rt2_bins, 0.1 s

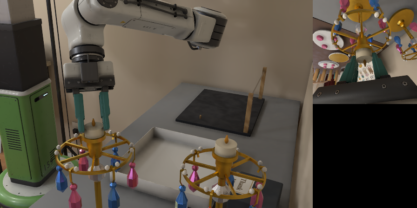R 495 -521 1087, 27 -47 -84, 87 50 0, 36. Base. Camera 759 -1019 1367, -24 89 -39, 96 27 1

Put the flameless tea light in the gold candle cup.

0 128 128 128 128 128 128 103 128 128 128
